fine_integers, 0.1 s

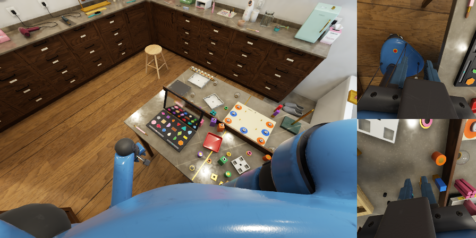R 156 -535 112, 3 -16 -99, 71 -69 13, 22. L 347 161 94, 11 -3 -99, 57 -82 9, 37. Base. Camera 98 -12 825, 53 -10 -84, -18 -98 0
15564,-53501,11170,27459,11572,-556,2207,34717,16146,9362,29350,9270,1552,3733,0,0,0

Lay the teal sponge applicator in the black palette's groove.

10104,-56288,10452,27731,11850,-665,2207,34746,16095,9364,29358,9273,1557,3733,1,13,0
